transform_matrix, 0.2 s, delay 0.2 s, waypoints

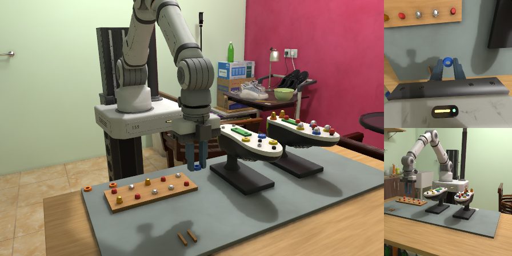R 667 -68 140, -1 0 -100, 6 100 0, 23. Base. Camera 1236 -423 445, -82 49 -30, 52 85 -2
matrix: -0.998 0.056 -0.005 0.667 0.056 0.998 0.001 -0.068 0.005 0.000 -1.000 0.140; gripper: 0.023
base: 0.000 0.000 0.000

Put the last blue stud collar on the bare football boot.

matrix: -0.999 0.049 -0.006 0.688 0.049 0.999 0.006 0.022 0.006 0.005 -1.000 0.176; gripper: 0.000
